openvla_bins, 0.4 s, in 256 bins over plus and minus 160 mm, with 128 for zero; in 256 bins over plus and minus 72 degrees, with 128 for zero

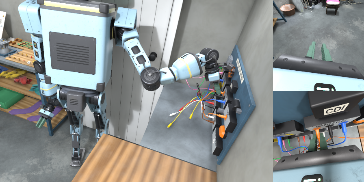R 438 -1 1015, 39 83 39, -32 52 -80, 10. L -721 259 1402, -39 86 -33, -86 -21 47, 22. Base. Camera 1598, 11 -81 -58

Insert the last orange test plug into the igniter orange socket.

136 130 126 128 128 128 1 128 128 128 128 128 128 51 128 128 128
